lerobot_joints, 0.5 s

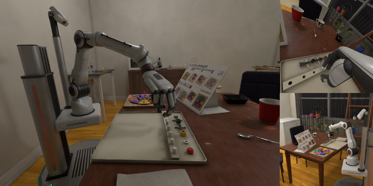R joints 48 16 95 -34 44 27, 481 -510 82, 0 2 -100, 31 -95 -2, 28, tips 21 42 177, 34 91 178, 9 92 178, -14 57 94, -30 55 84. Torso joints 286. Base. Camera 214 -1045 336, 27 93 -26, 96 -29 -4
{"j1.pos": 47.7, "j2.pos": 16.0, "j3.pos": 94.8, "j4.pos": -33.7, "j5.pos": 43.8, "j6.pos": 26.7, "grip.pos": 21, "thumb_x.pos": 21.0, "thumb_y.pos": 41.7, "thumb_z.pos": 176.7, "index_x.pos": 33.8, "index_y.pos": 90.8, "index_z.pos": 177.6, "middle_x.pos": 9.0, "middle_y.pos": 91.8, "middle_z.pos": 178.0, "ring_x.pos": -13.9, "ring_y.pos": 56.9, "ring_z.pos": 93.7, "little_x.pos": -29.9, "little_y.pos": 55.4, "little_z.pos": 84.5, "t1.pos": 285.8, "forward.pos": 0.0, "left.pos": 0.0, "turn_left.pos": 0.0}

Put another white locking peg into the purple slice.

{"j1.pos": 48.5, "j2.pos": 18.9, "j3.pos": 92.5, "j4.pos": -36.2, "j5.pos": 43.1, "j6.pos": 30.0, "grip.pos": 21, "thumb_x.pos": 20.9, "thumb_y.pos": 41.8, "thumb_z.pos": 176.7, "index_x.pos": 33.8, "index_y.pos": 90.8, "index_z.pos": 177.6, "middle_x.pos": 9.0, "middle_y.pos": 91.7, "middle_z.pos": 178.0, "ring_x.pos": -14.0, "ring_y.pos": 56.7, "ring_z.pos": 93.7, "little_x.pos": -29.5, "little_y.pos": 55.3, "little_z.pos": 84.4, "t1.pos": 285.8, "forward.pos": 0.0, "left.pos": 0.0, "turn_left.pos": 0.0}
